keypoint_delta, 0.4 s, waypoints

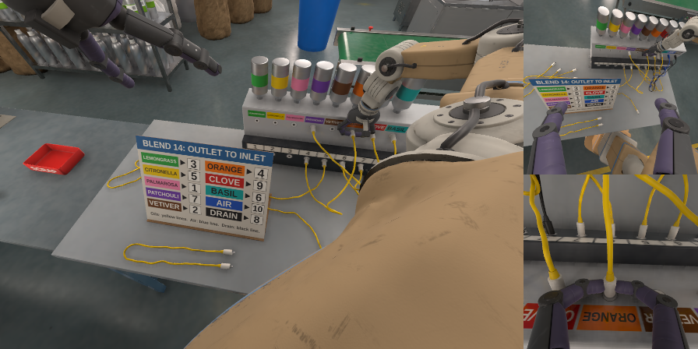R 324 527 587, 4 97 26, -98 0 18, 9, tips 0 -14 129, 0 12 129. L -134 148 289, 33 81 48, 94 -25 -22, 126, tips 0 75 146, 0 -74 147. Base. Head -45 52. Camera 702, 0 79 61, 100 0 0

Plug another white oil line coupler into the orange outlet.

R502500510490499502509499499t500516489i500474481 L500500501501500500501501500 B500500500
